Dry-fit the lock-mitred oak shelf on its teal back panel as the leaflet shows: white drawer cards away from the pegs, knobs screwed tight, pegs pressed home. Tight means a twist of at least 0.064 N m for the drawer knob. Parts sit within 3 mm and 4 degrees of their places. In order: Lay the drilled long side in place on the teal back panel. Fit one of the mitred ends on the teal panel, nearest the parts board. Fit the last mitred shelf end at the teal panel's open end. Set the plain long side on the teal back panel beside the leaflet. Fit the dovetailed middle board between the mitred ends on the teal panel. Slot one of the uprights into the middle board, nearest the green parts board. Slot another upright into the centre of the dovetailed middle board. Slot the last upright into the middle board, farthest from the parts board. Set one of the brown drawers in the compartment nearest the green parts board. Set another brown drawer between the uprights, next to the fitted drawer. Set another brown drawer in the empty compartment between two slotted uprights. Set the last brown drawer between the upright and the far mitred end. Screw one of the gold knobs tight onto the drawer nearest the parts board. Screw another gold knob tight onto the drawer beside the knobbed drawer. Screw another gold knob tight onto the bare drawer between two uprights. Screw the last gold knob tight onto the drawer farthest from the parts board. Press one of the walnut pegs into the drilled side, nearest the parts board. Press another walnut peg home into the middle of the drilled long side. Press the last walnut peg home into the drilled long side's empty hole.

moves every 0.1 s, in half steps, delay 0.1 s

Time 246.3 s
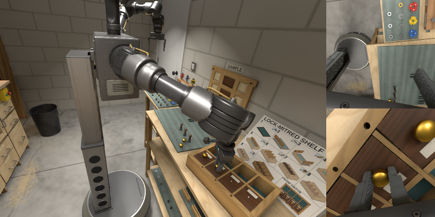C527 R582640380500600500516500599024e548546337 L489537581500600500600500508110e427468585

hold
R498502501500502500500
hold
hold
R500502500500498500509
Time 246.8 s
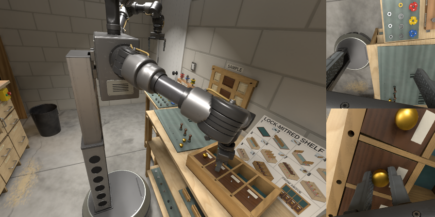C527 R582640380500600500539500592024e548547337 L489537581500600500600500508110e427468585

hold
hold
hold
R498500501500494500500
R498498501500458500500
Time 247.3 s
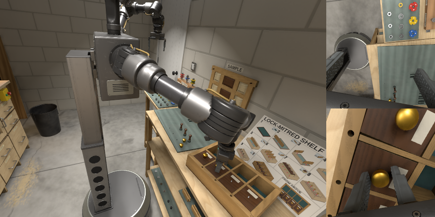C527 R582641380500600500538500592033e548547337 L489537581500600500600500508110e427468585

R500498500500416500500e503490501
R500500500500392500500
R500500500500388500500
R500500500500386500500
R500498500500386500500e504488502
